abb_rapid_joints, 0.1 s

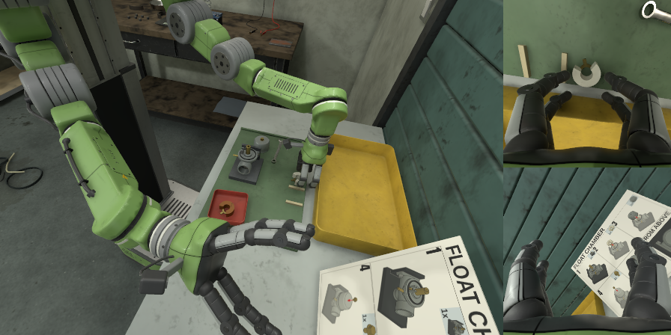R joints 25 -34 97 22 123 -31 37, 671 -357 292, 99 -1 11, 9 -59 -80, 126, tips 18 -74 147, 18 74 147, -18 74 147, -18 -74 147. L joints -12 31 27 35 142 114 84, 625 82 38, 0 0 -100, -34 94 0, 50, tips 18 33 146, 18 -33 147, -18 -33 147, -18 33 147. Torso joints 727. Base. Camera 657 -460 591, -26 64 -72, 90 43 7
T_ROB_R: MoveAbsJ [24.9,-33.7,96.6,22.2,122.9,-31.3,37.2], vmax, fine, tool0;
T_ROB_R: g_MoveTo 126.1;
T_ROB_R: Set_thumb [18.4,-74.0,146.6];
T_ROB_R: Set_index [18.4,73.9,146.6];
T_ROB_R: Set_middle [-18.4,73.9,146.6];
T_ROB_R: Set_ring [-18.4,-73.8,146.7];
T_ROB_L: MoveAbsJ [-12.0,31.0,27.4,34.7,142.5,113.9,84.3], vmax, fine, tool0;
T_ROB_L: g_MoveTo 49.6;
T_ROB_L: Set_thumb [18.0,32.6,146.3];
T_ROB_L: Set_index [18.4,-33.0,146.8];
T_ROB_L: Set_middle [-18.4,-32.8,146.8];
T_ROB_L: Set_ring [-18.4,32.7,146.6];
Set_torso [726.6];
Set_base [0.0,0.0,0.0];

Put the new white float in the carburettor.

T_ROB_R: Set_thumb [18.4,-73.8,146.7];
T_ROB_R: Set_index [18.4,73.6,146.7];
T_ROB_R: Set_middle [-18.4,73.6,146.7];
T_ROB_R: Set_ring [-18.4,-73.6,146.7];
T_ROB_L: MoveAbsJ [-11.7,30.1,27.6,35.3,142.6,113.6,84.1], vmax, fine, tool0;
T_ROB_L: g_MoveTo 50.0;
T_ROB_L: Set_thumb [18.0,32.7,146.3];
T_ROB_L: Set_index [18.4,-33.1,146.4];
T_ROB_L: Set_middle [-18.4,-33.2,146.4];
T_ROB_L: Set_ring [-18.4,33.0,146.6];
Set_base [-0.2,0.1,0.0];
